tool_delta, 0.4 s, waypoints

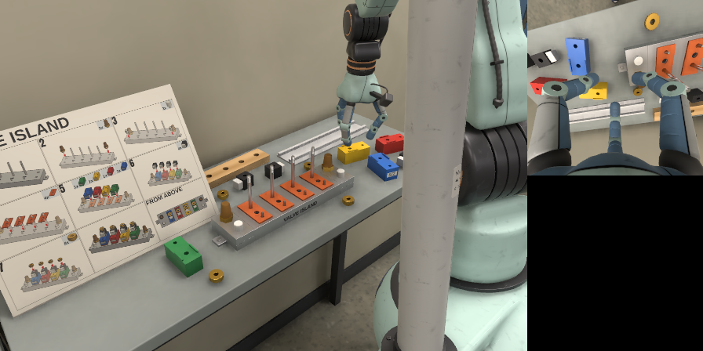R 197 467 902, 0 100 -1, -100 0 5, 55, tips 0 -35 147, 31 18 147, -31 18 147. Base. Camera 586, -2 54 84, 100 3 0

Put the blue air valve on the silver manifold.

R466431535500499510499t500500500i500500500m500500500 B500500500
